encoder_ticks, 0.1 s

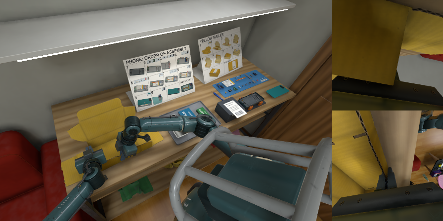R joints 79 -2 -79 72 84 -79 -20, 459 145 34, -3 33 -94, -100 -3 2, 3. L joints 69 65 -86 121 11 -56 83, 552 267 55, 89 0 -45, 0 100 -1, 3. Torso joints 257. Base. Camera 64 186 792, 55 -36 -75, -48 -87 6
2947,2031,1149,2871,3000,1145,1825,3,2829,2791,1068,3422,2172,1409,2989,3,257,0,0,2048

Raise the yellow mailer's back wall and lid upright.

2943,2029,1142,2865,2986,1155,1829,18,2820,2784,1046,3412,2152,1420,3008,5,260,0,0,2048
